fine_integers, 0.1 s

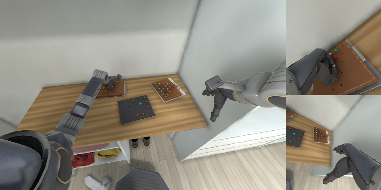R 390 -181 297, 0 0 -100, 100 2 0, 96, tips 15 -12 123, 21 106 124, 4 106 125, -13 107 122, -28 104 102. L 659 374 19, 0 0 -100, -95 -32 0, 6, tips 17 -32 107, 18 -61 108, 7 -44 66, -10 -41 58, -22 -41 53. Base. Camera 111 15 619, 65 13 -75, 19 -98 0
38980,-18060,29704,-21994,-22385,-15,9600,1495,-1205,12306,2111,10566,12424,395,10633,12532,-1255,10669,12162,-2815,10437,10222,65937,37443,1886,-25489,18347,-39,556,1702,-3168,10655,1793,-6083,10807,656,-4363,6582,-991,-4109,5785,-2187,-4060,5262,0,0,0

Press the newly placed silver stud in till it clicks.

38976,-18068,29706,-21985,-22376,-4,9600,1492,-1200,12307,2112,10562,12425,393,10631,12533,-1256,10666,12164,-2816,10434,10224,65841,37415,2704,-25499,18342,-34,0,1802,-3668,10655,1908,-5512,10806,656,-4331,7442,-998,-4028,6645,-2074,-3927,5932,-4,-3,-1
